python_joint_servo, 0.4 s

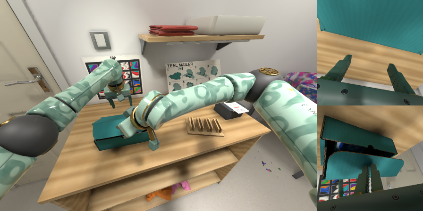R joints 114 27 -96 123 75 -74 89, 519 24 143, 55 44 -71, -63 78 -1, 6. L joints 100 -2 -63 42 94 -111 73, 714 47 114, 26 -1 -97, 1 100 -1, 80. Torso joints 198. Base. Head -15 36. Camera 216 -23 445, 78 -21 -59, -26 -97 0
right.servo_j([1.993, 0.465, -1.675, 2.139, 1.311, -1.286, 1.555])
right.gripper.move(0.006)
left.servo_j([1.746, -0.027, -1.108, 0.726, 1.633, -1.941, 1.282])
left.gripper.move(0.080)
torso.move(0.198)
base.move(0.000, 0.000, 0.000)
head.move(-0.260, 0.629)

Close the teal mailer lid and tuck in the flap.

right.servo_j([1.992, 0.464, -1.675, 2.136, 1.310, -1.284, 1.552])
right.gripper.move(0.008)
left.servo_j([1.661, 0.001, -1.134, 0.795, 1.567, -1.876, 1.289])
